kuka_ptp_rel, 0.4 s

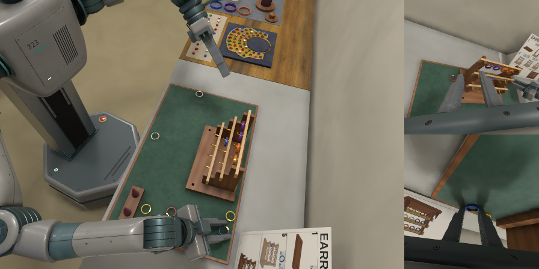R joints 72 37 -68 72 82 -51 -13, 861 -202 31, 53 47 -71, -67 75 0, 30. L joints 103 51 -82 125 65 -74 109, 658 177 262, 72 -23 -65, 25 -79 55, 35. Torso joints 580. Base. Camera 826 -407 828, -19 50 -84, 89 45 7

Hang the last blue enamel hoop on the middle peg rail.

R: PTP_REL {A1 0.64, A2 0.26, A3 -0.16, A4 0.40, A5 0.50, A6 -0.49, A7 0.04}
R: GRIP(19.9)
